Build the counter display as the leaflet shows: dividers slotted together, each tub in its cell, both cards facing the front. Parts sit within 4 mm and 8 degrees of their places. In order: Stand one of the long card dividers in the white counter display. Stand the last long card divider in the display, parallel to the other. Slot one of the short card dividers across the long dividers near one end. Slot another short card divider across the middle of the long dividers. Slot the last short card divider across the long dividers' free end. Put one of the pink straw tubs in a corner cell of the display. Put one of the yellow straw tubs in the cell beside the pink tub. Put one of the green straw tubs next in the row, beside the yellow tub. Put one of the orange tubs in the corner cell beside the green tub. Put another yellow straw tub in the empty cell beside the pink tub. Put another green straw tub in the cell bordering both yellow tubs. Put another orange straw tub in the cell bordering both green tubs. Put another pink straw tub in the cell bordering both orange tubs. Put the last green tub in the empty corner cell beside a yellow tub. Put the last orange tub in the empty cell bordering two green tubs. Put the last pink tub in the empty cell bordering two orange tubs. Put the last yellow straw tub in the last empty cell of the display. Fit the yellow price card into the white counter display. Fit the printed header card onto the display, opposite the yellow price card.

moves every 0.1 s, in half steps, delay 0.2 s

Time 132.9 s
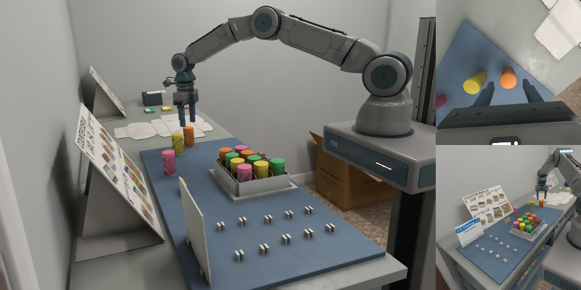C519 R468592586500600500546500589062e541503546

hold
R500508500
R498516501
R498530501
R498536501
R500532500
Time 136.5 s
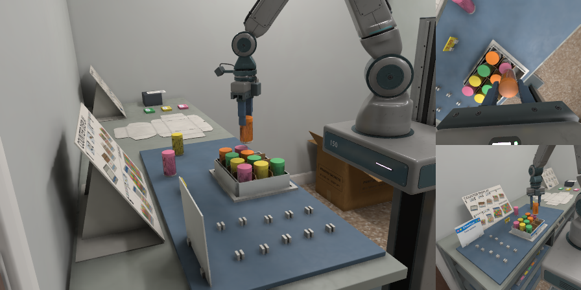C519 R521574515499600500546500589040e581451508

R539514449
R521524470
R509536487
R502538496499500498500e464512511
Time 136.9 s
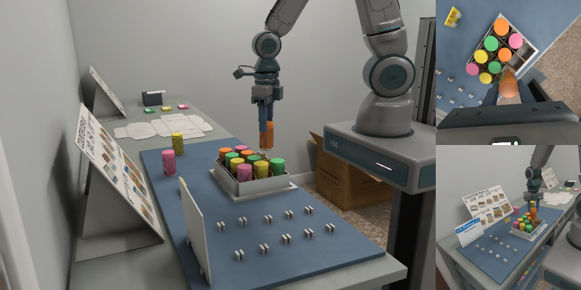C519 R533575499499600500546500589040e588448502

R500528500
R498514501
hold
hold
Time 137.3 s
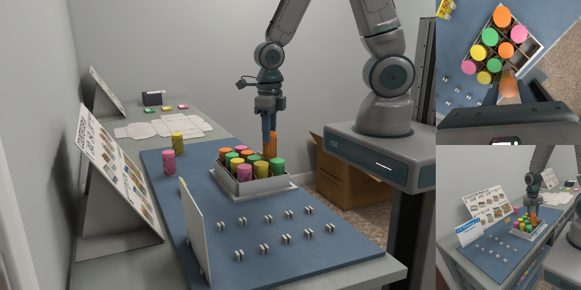C519 R534582498500600500546500589040e582450503

hold
R500502500
R500508500
R500526500
R500542500
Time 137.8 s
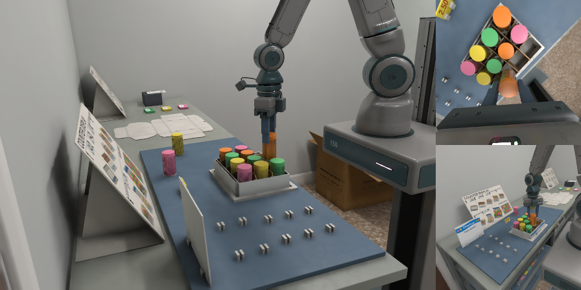C519 R534583498500600500546500589040e581450503

R500554500
R499556498
R500550500
R500538500
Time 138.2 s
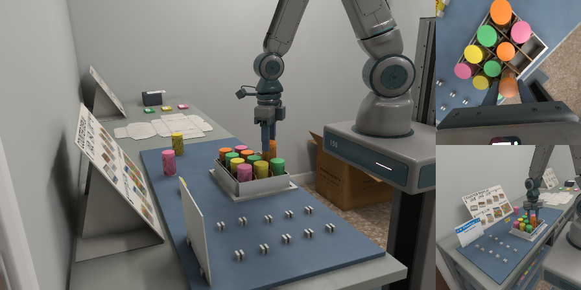C519 R534592498500600500546500589040e571455503

R500524500
R500512500
hold
hold
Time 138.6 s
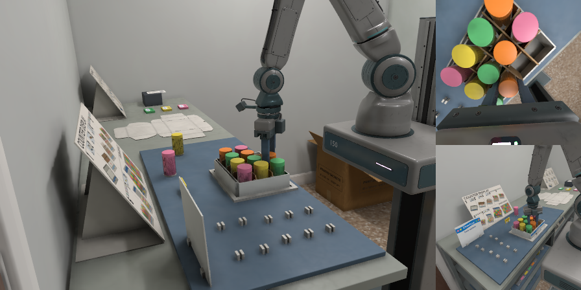C519 R534598498500600500546500589040e566458503

R500502500500500500522
hold
hold
hold
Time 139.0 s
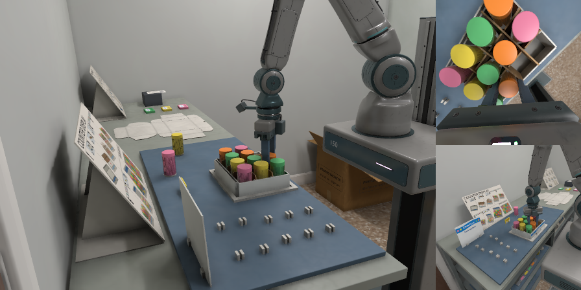C519 R534599498500600500546500589062e565458503

R500494500
R500484500
R498466501
R497446502
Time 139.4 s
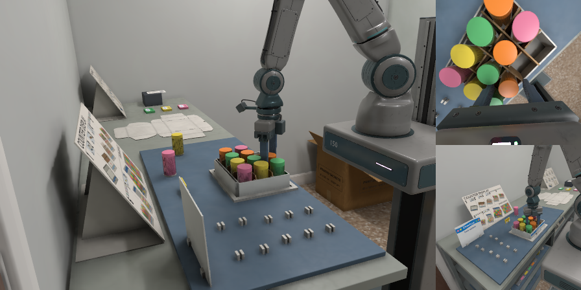C519 R534598498500600500546500589062e566458503

R475444506
R447460513
R410482522
R384496530
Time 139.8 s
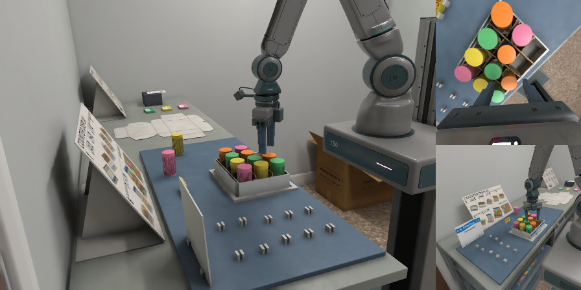C519 R529588499500600500546500589062e573454504

R369500537
R365500537e428550529
R363500535e428556529
R363500535
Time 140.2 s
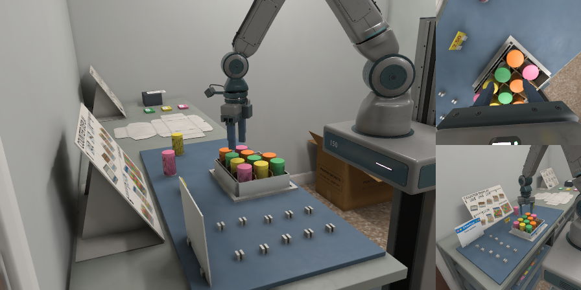C519 R504587505501600500546500589062e561462508

R363500535
R363500535
R373500532
R388500529
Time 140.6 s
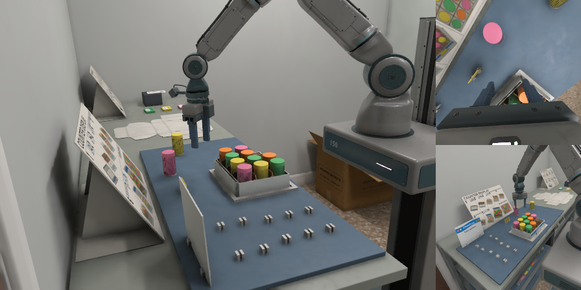C519 R477587512501600500546500589062e546475513

R414502522
R443508515
R468514509
R486518504
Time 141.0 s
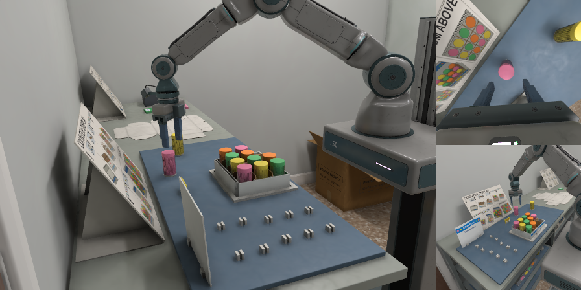C519 R460588517501600500546500589062e538486514

R496516500
R499512498
hold
R500502500
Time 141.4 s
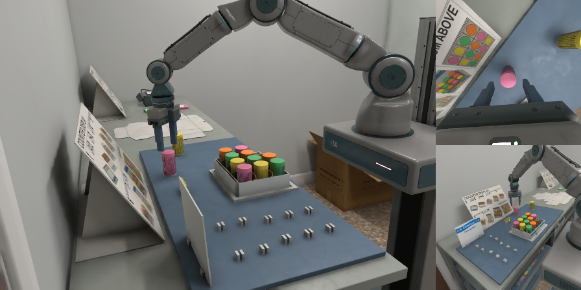C519 R457591517500600500546500589062e535491514

hold
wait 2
R500506500
R499516503
R499532503
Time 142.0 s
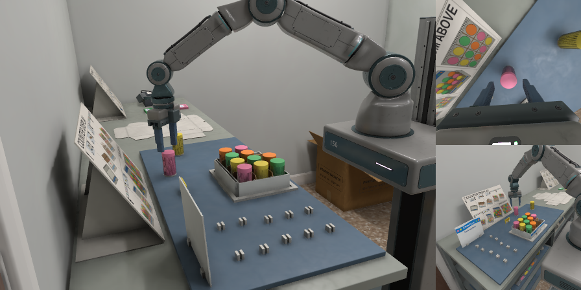C519 R457592517500600500546500589062e535491514

R499540503
R500534500
R500518500
R500506500
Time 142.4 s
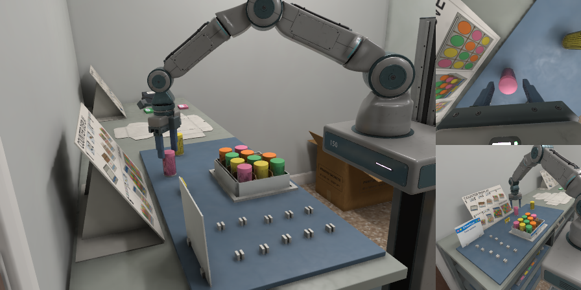C519 R457599518500600500546500589062e533495515

R500502500
hold
hold
R500500500500500500476
hold
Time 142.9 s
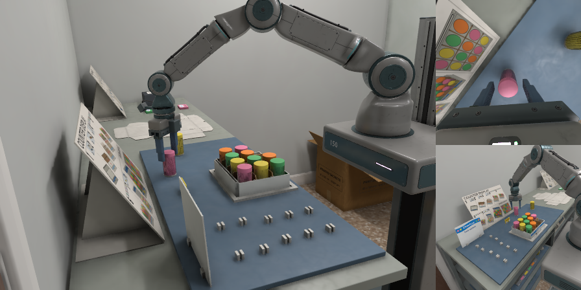C519 R457599518500600500546500589062e532495515

hold
hold
R500494500
R500484500
R506456498
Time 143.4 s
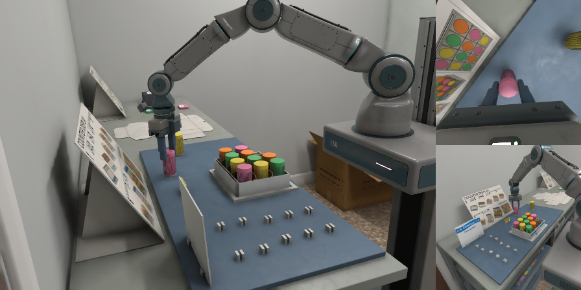C519 R457599518500600500546500589040e532495515

R517424496
R544398495
R582394490e579392501
R616414488
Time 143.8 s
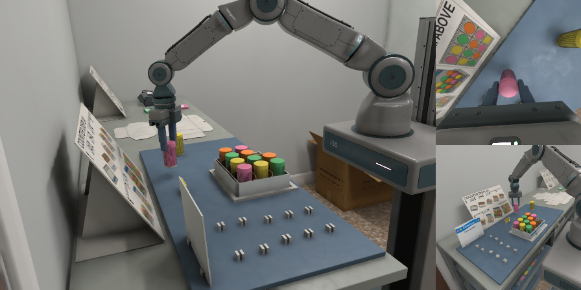C519 R461586517500600500546500589040e538486514

R635448485
R644478484
R647494481
R648498483
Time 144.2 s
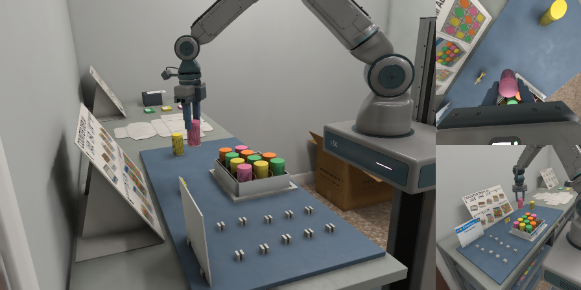C519 R482575515499600500546500589040e553469514

R647500484
R638500485
R625500484
R600506488
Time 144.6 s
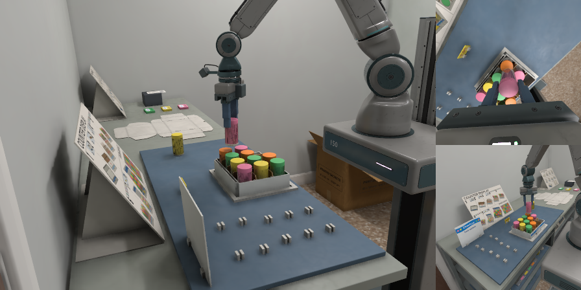C519 R511574512499600500546500589040e572455510

R568514492
R538526497
R516536499
R506538498
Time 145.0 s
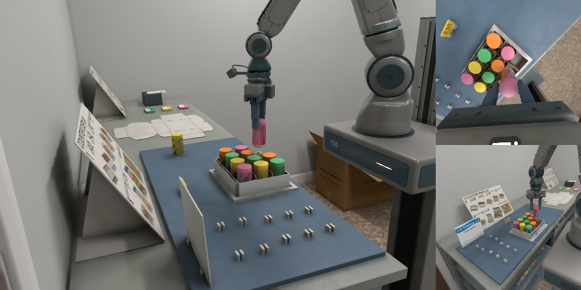C519 R529577510500600500546500589040e585449507

R500528500
R500514500
hold
hold
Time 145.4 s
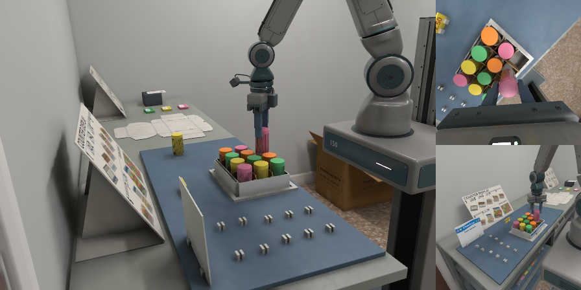C519 R530582510500600500546500589040e580451508

hold
R498502501
R498508501
R498524501
R500540500
R500554500
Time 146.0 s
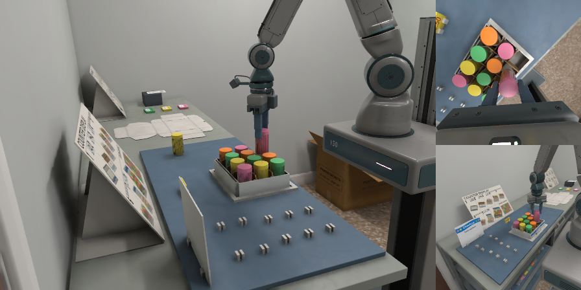C519 R530583510500600500546500589040e579451508

R500558500
R500552500
R500540500
R500524500
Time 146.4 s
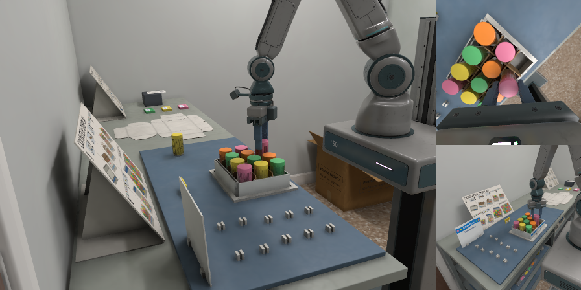C519 R530593510500600500546500589040e570456509

R500512500
R500504500
hold
hold
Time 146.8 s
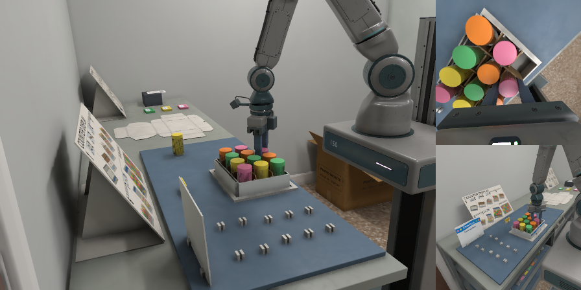C519 R530599510500600500546500589040e565459510

R500500500
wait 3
R500500500500500500522
hold
hold
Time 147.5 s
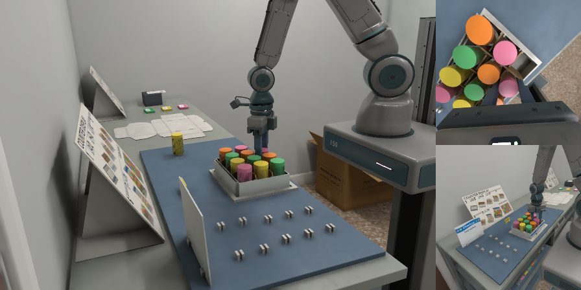C519 R530599510500600500546500589040e565459509

hold
R500496500
R501488502
R501474502
R498452504
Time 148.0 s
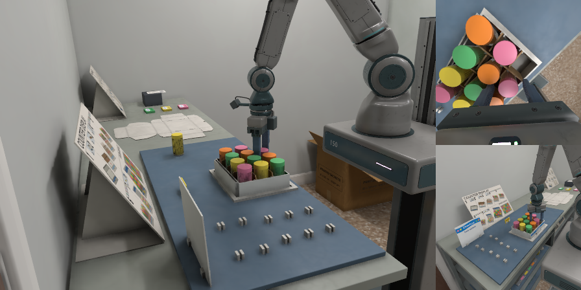C519 R530598510500600500546500589062e566459509

R486444511
R463456528
R439478546
R412494566
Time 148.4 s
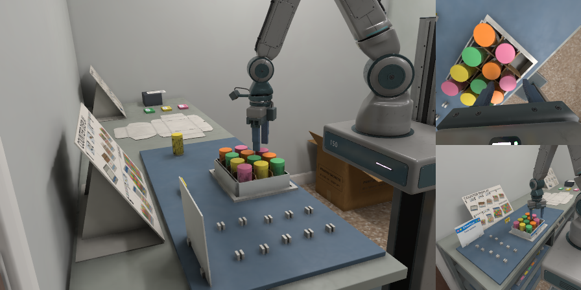C519 R529590511500600500546500589062e572455509

R399500579
R393500585
R391500586
R391500586
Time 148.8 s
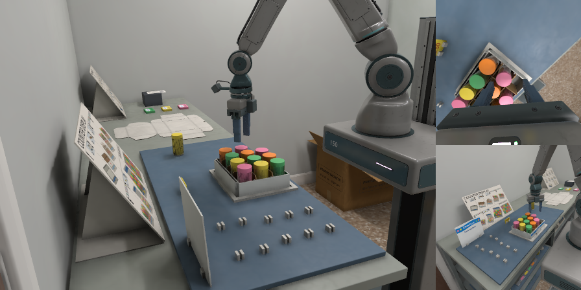C519 R511588524500600500546500589062e564461518

R390502585
R391500586
R392500584
R392500584e447582546
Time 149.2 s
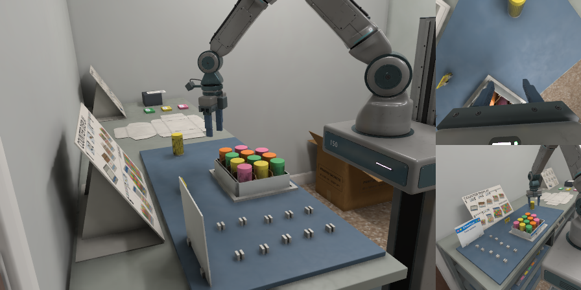C519 R492588539501600500546500589062e555470524

R399500579
R411500572
R429502555
R450506537
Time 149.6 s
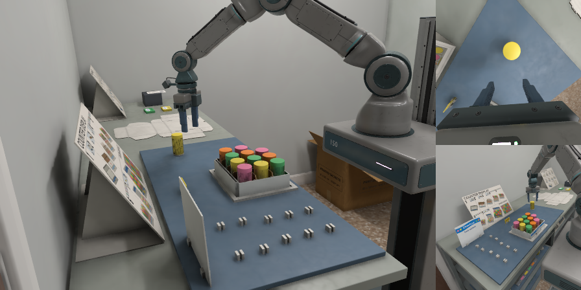C519 R471588556501600499546500589062e544486533

R471512521
R488516510
R497516502
R500512500
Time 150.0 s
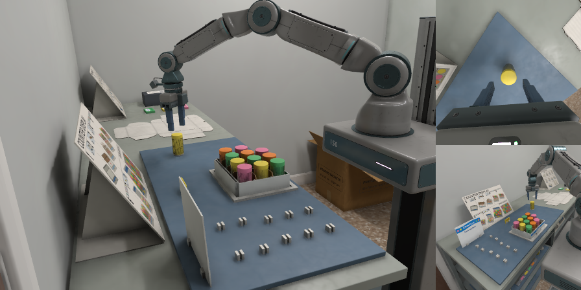C519 R459589564501600500546500589062e537501536

R500506500
R500502500
hold
hold
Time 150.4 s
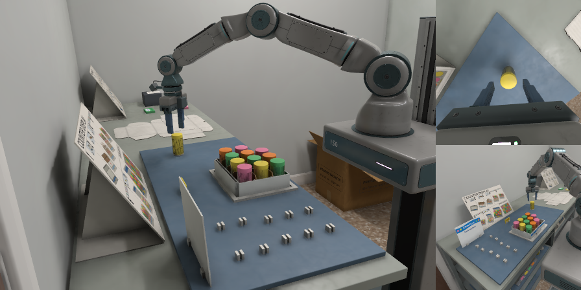C519 R459592565500600500546500589062e536501537

R500508500
R503518501
R503532501
R500538500
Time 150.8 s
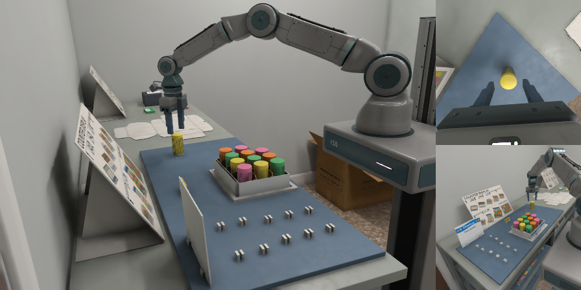C519 R459593565500600500546500589062e536502537

R500532500
R500518500
R500506500
hold
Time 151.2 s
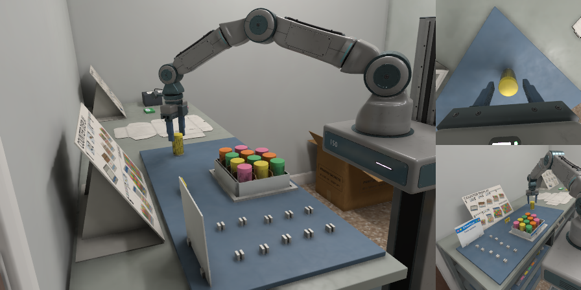C519 R459599565500600500546500589062e535505537

hold
hold
hold
R500500500500500500475
hold
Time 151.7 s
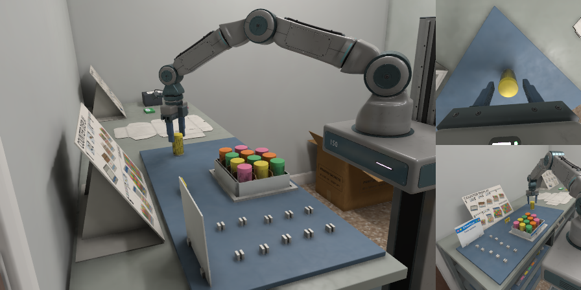C519 R459599565500600500546500589062e535505537

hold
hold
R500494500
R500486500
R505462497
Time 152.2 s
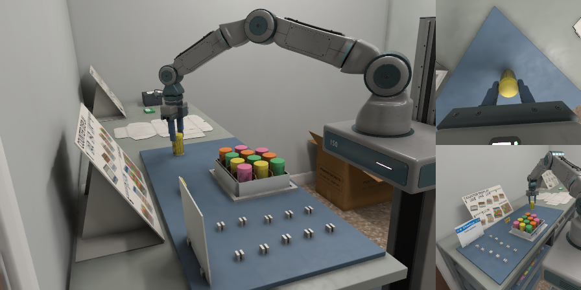C519 R459599565500600500546500589040e535505537

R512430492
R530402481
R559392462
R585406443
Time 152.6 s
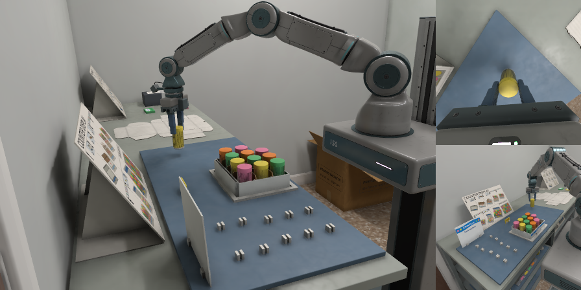C519 R461590564500600500546500589040e537500536

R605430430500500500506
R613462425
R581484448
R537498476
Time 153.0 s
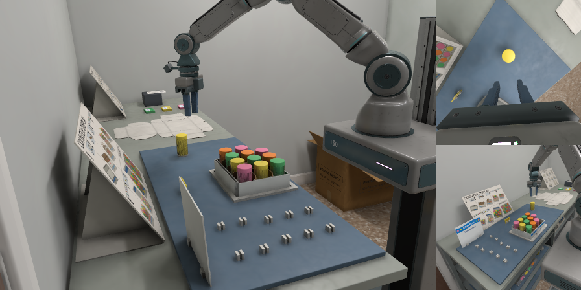C519 R478573553499600500546500589037e550476530

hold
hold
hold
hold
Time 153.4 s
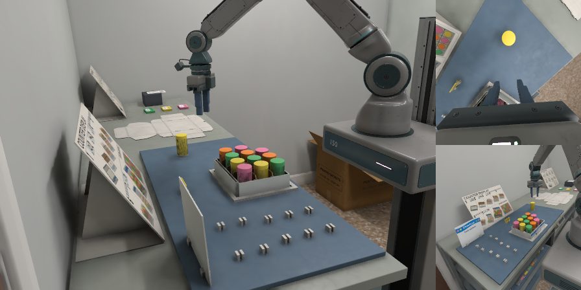C519 R485572548500600500546500589037e558468526

R492500505500500500525
R478500514
R454498532
R429502548
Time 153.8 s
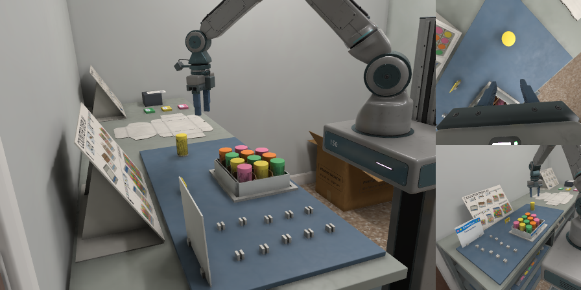C519 R485572548500600500546500589062e557468526

R418514557
R420530554
R440554541
R460572526
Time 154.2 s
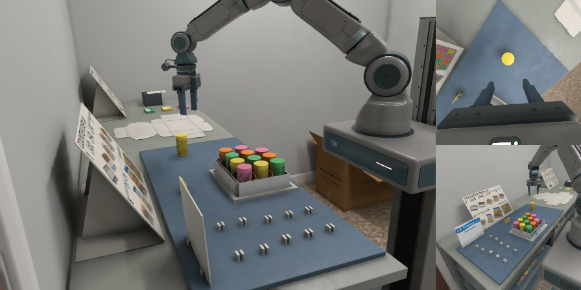C519 R471574558500600500546500589062e549478530

R481576512
R493564504
R498540501
R500520500
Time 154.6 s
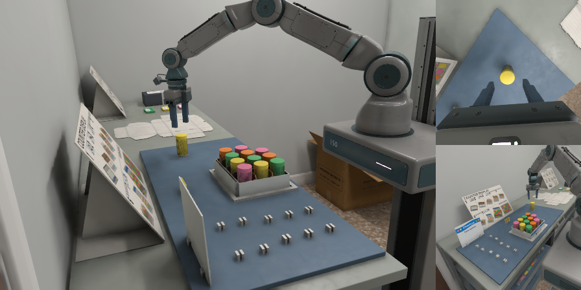C519 R464587562500600500546500589062e540493534

R500506500
hold
R500500500
hold
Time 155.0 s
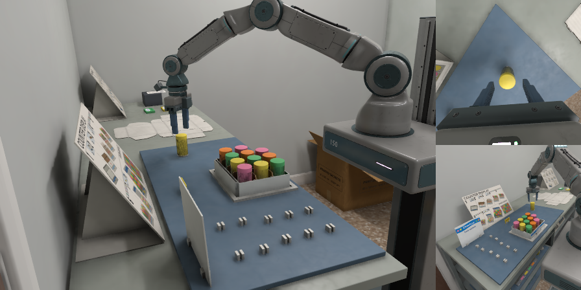C519 R464591562500600500546500589062e539495535

hold
R501506497
R500516496
R500530496
R499540498
R500534500
R500522500
